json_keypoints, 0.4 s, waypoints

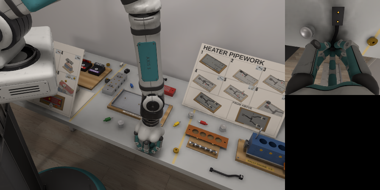R 440 -157 18, 0 0 -100, 6 -100 0, 12, tips 0 -21 147, 21 -7 147, 8 11 147, -4 5 150, -13 -4 147. Base. Camera 208 -659 733, 28 72 -64, 95 -32 6
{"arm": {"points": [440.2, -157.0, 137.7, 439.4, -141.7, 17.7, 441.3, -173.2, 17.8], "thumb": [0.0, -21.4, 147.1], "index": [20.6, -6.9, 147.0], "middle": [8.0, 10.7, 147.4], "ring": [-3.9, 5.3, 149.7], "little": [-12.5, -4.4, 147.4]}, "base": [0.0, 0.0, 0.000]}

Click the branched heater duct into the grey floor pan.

{"arm": {"points": [440.8, -156.4, 143.3, 440.3, -146.5, 23.3, 441.5, -166.5, 23.3], "thumb": [0.0, -11.4, 142.1], "index": [7.4, -3.1, 140.5], "middle": [-1.0, -1.3, 139.4], "ring": [3.1, -3.6, 138.5], "little": [1.5, 0.6, 139.4]}}
